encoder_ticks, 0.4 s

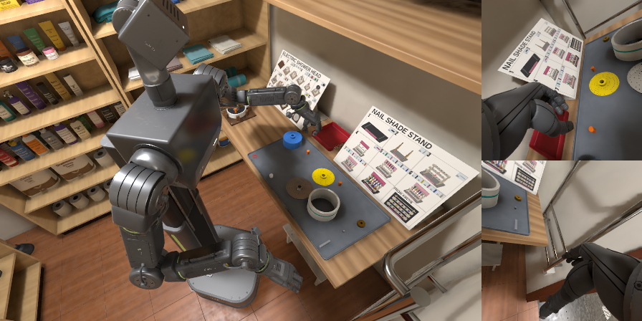R joints -17 18 -9 131 3 -75 19, 381 -199 138, 0 0 -100, 100 0 0, 81, tips 13 -10 103, 18 89 104, 3 90 105, -11 90 102, -24 88 86. L joints -20 43 21 108 53 -61 -10, 407 435 157, 0 0 -100, -99 13 0, 20, tips 13 -23 105, 20 -55 105, 5 -56 105, -8 -34 55, -18 -33 50. Torso joints 930. Base. Camera 399 -407 925, -26 60 -75, 96 27 -11
1859,2252,1944,3533,2084,1196,2264,81,13,-10,103,18,89,104,3,90,105,-11,90,102,-24,88,86,1819,2540,2285,3278,2652,1359,1930,20,13,-23,105,20,-55,105,5,-56,105,-8,-34,55,-18,-33,50,930,0,0,2048

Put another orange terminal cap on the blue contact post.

1859,2252,1944,3533,2084,1196,2265,81,13,-10,103,18,89,104,3,90,105,-11,90,102,-24,88,86,1829,2500,2249,3229,2601,1409,1934,23,13,-21,105,20,-57,105,5,-57,105,-8,-34,54,-18,-33,50,930,0,0,2048
